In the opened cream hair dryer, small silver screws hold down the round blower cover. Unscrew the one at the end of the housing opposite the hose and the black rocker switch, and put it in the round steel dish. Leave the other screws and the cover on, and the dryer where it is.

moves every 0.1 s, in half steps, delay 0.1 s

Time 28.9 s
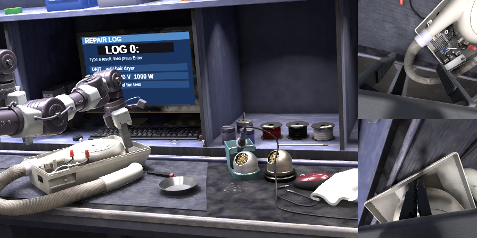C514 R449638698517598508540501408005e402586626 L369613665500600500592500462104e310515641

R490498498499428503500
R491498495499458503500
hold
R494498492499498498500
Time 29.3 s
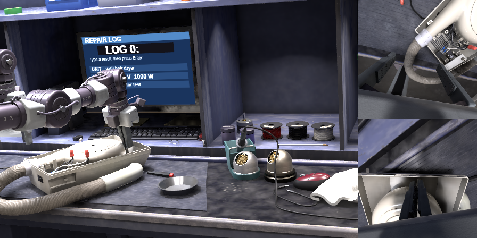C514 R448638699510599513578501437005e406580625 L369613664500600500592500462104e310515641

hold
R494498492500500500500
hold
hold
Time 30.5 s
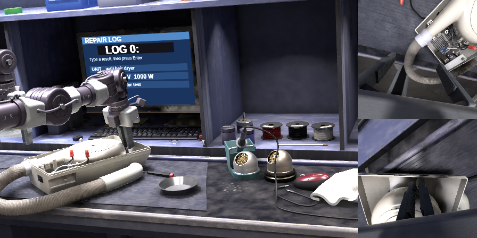C514 R449638699511599512575500433011e406580625 L369613664500600500592500462104e310515641

R497496488504584494500
R497496488507586491500
R497494488508582488500
R497496488506558489500
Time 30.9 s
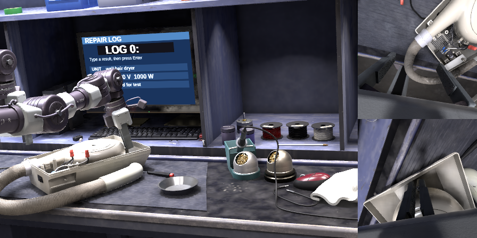C514 R449638697519598506527501404011e402585626 L369613665500600500592500462104e310515641

R496496491501526493500
R497498493499506498500
hold
hold
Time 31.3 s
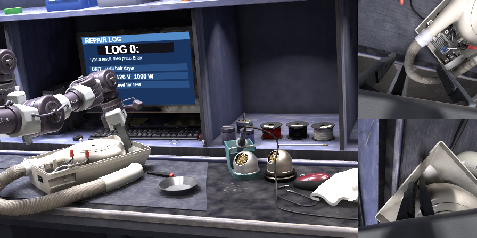C514 R450638697525597503501502400011e400586628 L369613665500600500592500462104e310515641

hold
R495498493500500500489
hold
hold
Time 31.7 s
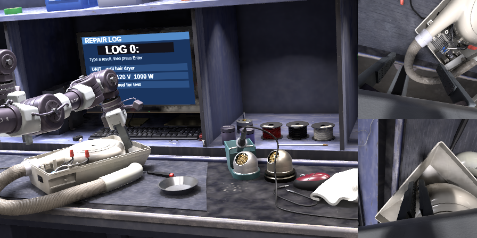C514 R450638697525597502501502400007e400585628 L369613665500600500592500462104e310515641

hold
hold
hold
R494496496500486500500
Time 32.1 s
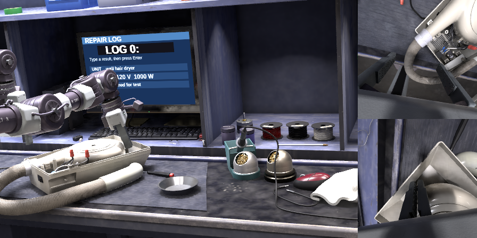C514 R450638697525597502501502400005e400585628 L369613664500600500592500462104e310515641

R493496499498456505500
R491496500496430511500
R491498500493418509500
R491496500494414507500
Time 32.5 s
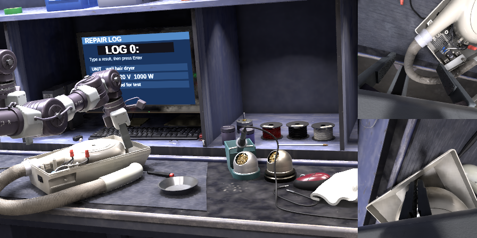C514 R449638698519598508533501406005e402587626 L369613665500600500592500462104e310515641

R489496500495414504500
R490496498497426503500
R491496495498456501500
R493496494500484500500
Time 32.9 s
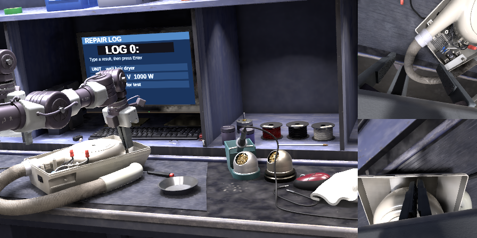C514 R448638699510599513577500436005e405582625 L369613664500600500592500462104e310515641

hold
hold
R495496493500500500510
R495496493500500500505
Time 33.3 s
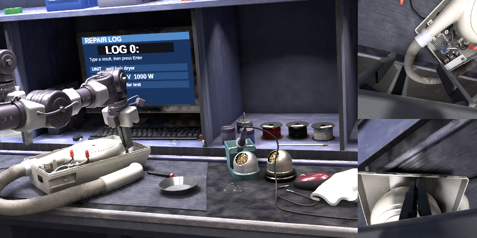C514 R448638699510599513579500438005e406581625 L369613665500600500592500462104e310515641

hold
hold
R494498492500512500500
R495496489501542497500
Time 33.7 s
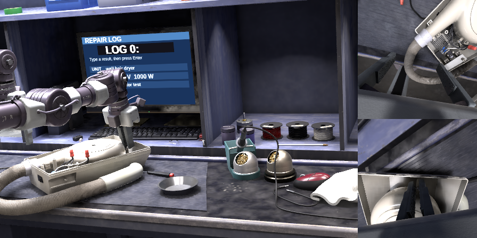C514 R449638699510599513578500438011e406580625 L369613665500600500592500462104e310515641

R497496488503570497500
R497498488505584496500
R499498487506586493500
R499496487506586489500
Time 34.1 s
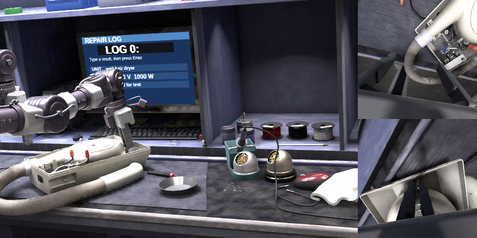C514 R449638698517598508541501409011e403585626 L369613665500600500592500462104e310515641

R497496488505572487500
R495496489503542492500
R492496492
hold
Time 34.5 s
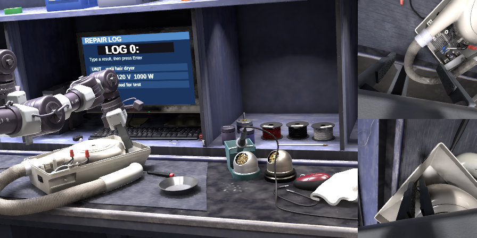C514 R450638696525597503501503400011e400586627 L369613664500600500592500462104e310515641

hold
R493496494500498500489
hold
hold
R493498494
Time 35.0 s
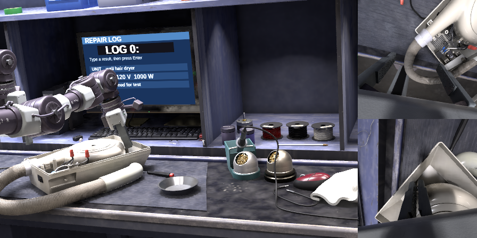C514 R450637697525597503501503400006e400586627 L369613665500600500592500462104e310515641

hold
hold
hold
hold
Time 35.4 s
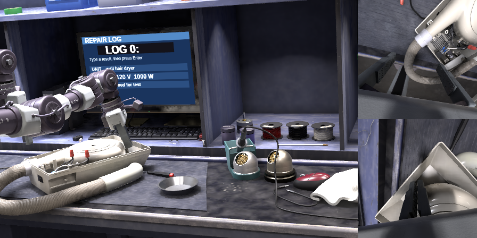C514 R450638697525597503501503400005e400586627 L369613664500600500592500462104e310515641

R492498497498468505500
R491498500494434511500
R492498501494416511500
R491498500494414507500
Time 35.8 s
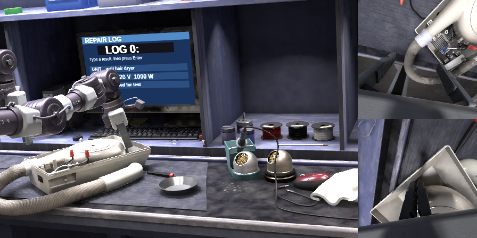C514 R449638697521598506522501402005e401586627 L369613665500600500592500462104e310515641

R489498500495414504500e521464493
R488498498497418503500e523450497
R490498498499446503500
R493498494500478500500
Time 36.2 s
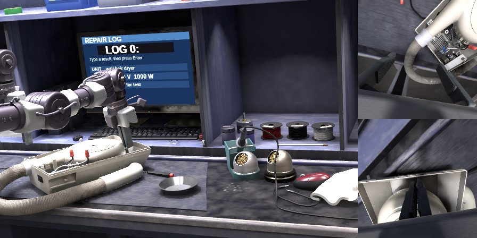C514 R448638699511599512572500431005e405581625 L369613664500600500592500462104e310515641

hold
hold
R495498493500500500500
hold
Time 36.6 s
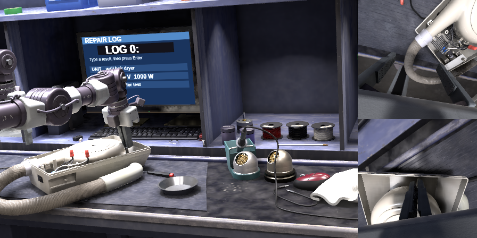C514 R448638699510599513578500438005e406580625 L369613665500600500592500462104e310515641

hold
hold
R495498493500500500510
R495498493500500500505
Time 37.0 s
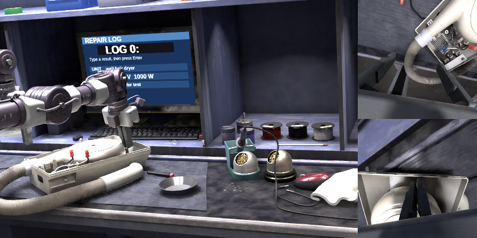C514 R448638699510599513579500438005e406579625 L369613664500600500592500462104e310515641

hold
hold
R494496492501518497500
R495496489501548497500
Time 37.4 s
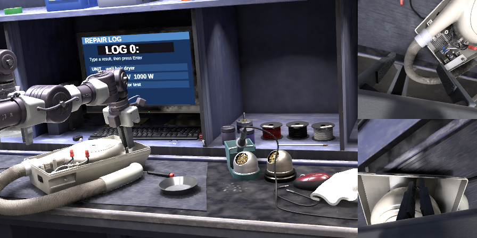C514 R449638699510599513578500438011e406578625 L369613665500600500592500462104e310515641

R497498488503574497500
R497496488505584496500
R498496486505586491500
R498496486506584489500
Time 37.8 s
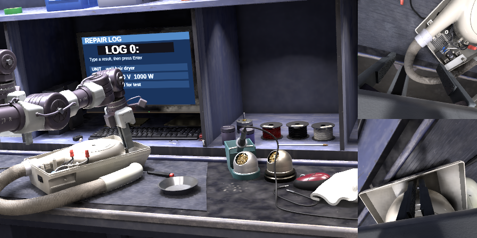C514 R449638698516598509545500411011e403584626 L369613665500600500592500462104e310515641

R497496488506568489500
R496496491503536492500
hold
hold
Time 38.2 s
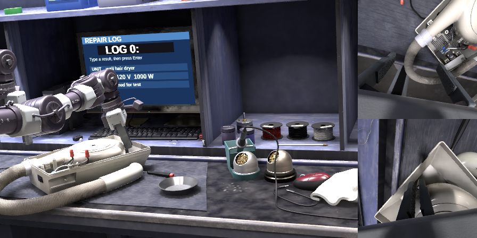C514 R450638697525597503501502400011e400586627 L369613665500600500592500462104e310515641

hold
hold
R495496493500500500489
hold
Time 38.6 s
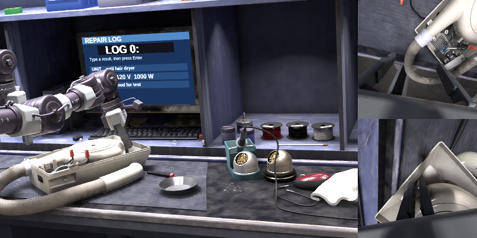C514 R450638697525597502501502400011e400586627 L369613664500600500592500462104e310515641

hold
hold
hold
hold
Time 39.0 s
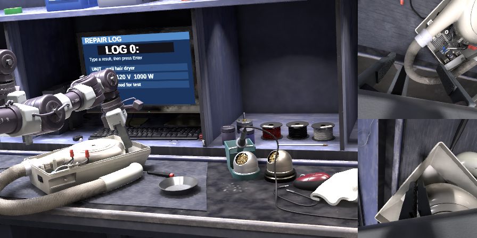C514 R450638697525597502501502400005e400586627 L369613665500600500592500462104e310515641

R494498496499482503500
R493498499497450508500
R492498501496426511500
R492498501495416509500
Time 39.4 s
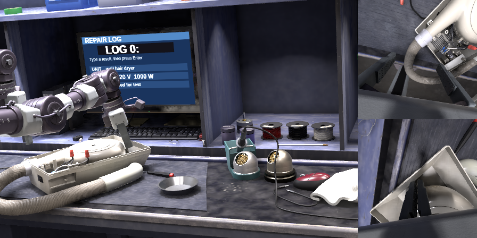C514 R450638697522597505515501401005e401586627 L369613665500600500592500462104e310515641

R489498500494414507500
R489498500495414504500
R490498498498430501500
R491498495500462500500
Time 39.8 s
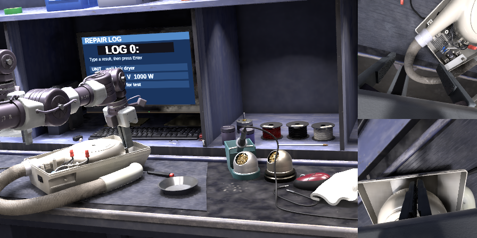C514 R449638699511599512572500431005e405580625 L369613664500600500592500462104e310515641

hold
hold
hold
R495498493500500500510
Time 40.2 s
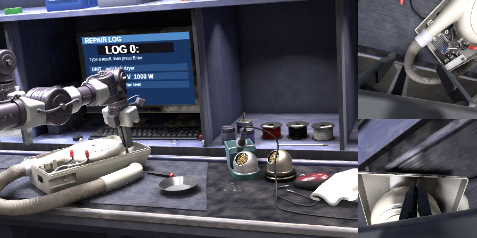C514 R448638699510599513579500438005e406579625 L369613665500600500592500462104e310515641

R495498493500500500505
hold
hold
R494496492502518499500
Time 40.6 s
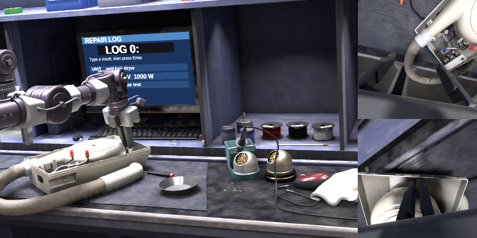C514 R449638699510599513579500438011e406578625 L369613665500600500592500462104e310515641

R495496489501550497500
R497496488503574497500
R497496488504584494500
R499496487505586491500
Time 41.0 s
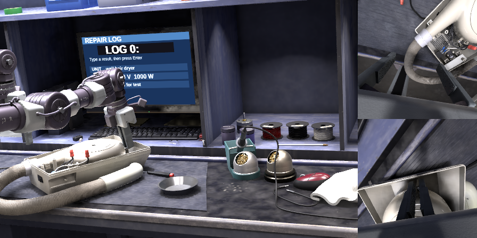C514 R449638698515598510552500415011e404583625 L369613665500600500592500462104e310515641

R498496486506586489500
R497496488506566489500
R495498489503536492500
hold
